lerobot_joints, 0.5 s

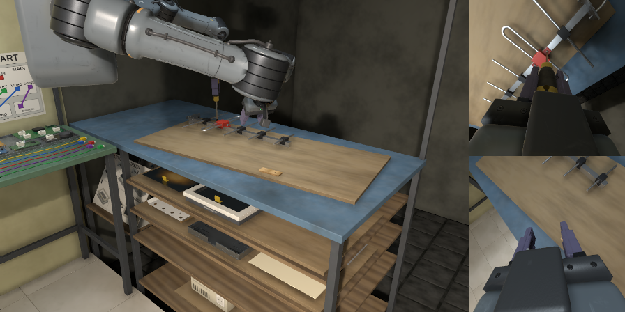R joints 70 23 -85 88 -47 5 58, 501 91 211, 0 71 -71, 100 0 0, 50. L joints 93 47 -130 34 -68 32 -124, 534 633 191, 0 0 -100, 45 89 0, 33. Torso joints 588. Base. Camera 66 -1032 568, 29 88 -38, 95 -32 0
{"right_j1.pos": 70.2, "right_j2.pos": 23.1, "right_j3.pos": -85.0, "right_j4.pos": 87.7, "right_j5.pos": -46.7, "right_j6.pos": 4.6, "right_j7.pos": 58.5, "right_grip.pos": 54, "left_j1.pos": 92.5, "left_j2.pos": 47.2, "left_j3.pos": -129.8, "left_j4.pos": 34.4, "left_j5.pos": -67.7, "left_j6.pos": 31.6, "left_j7.pos": -124.0, "left_grip.pos": 35, "t1.pos": 588.2, "forward.pos": 0.0, "left.pos": 0.0, "turn_left.pos": 0.0}

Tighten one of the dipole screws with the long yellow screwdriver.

{"right_j1.pos": 70.2, "right_j2.pos": 23.1, "right_j3.pos": -85.0, "right_j4.pos": 87.7, "right_j5.pos": -46.7, "right_j6.pos": 4.7, "right_j7.pos": 58.5, "right_grip.pos": 54, "left_j1.pos": 88.7, "left_j2.pos": 45.4, "left_j3.pos": -120.2, "left_j4.pos": 26.5, "left_j5.pos": -74.1, "left_j6.pos": 27.1, "left_j7.pos": -75.8, "left_grip.pos": 25, "t1.pos": 588.3, "forward.pos": 0.0, "left.pos": 0.1, "turn_left.pos": 0.0}
